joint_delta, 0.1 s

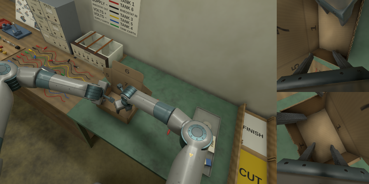R joints 96 11 -105 86 -90 64 -152, 665 64 877, 16 19 -97, 74 -68 -1, 66. L joints 100 37 -109 111 56 -75 -4, 706 206 925, 57 13 -81, -82 -3 -58, 85. Torso joints 653. Base. Camera 244 -118 1687, 59 14 -80, 36 -93 10

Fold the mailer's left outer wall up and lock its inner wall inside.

R490500500491506497489501 L489500493491495507490499 T499 B500500500
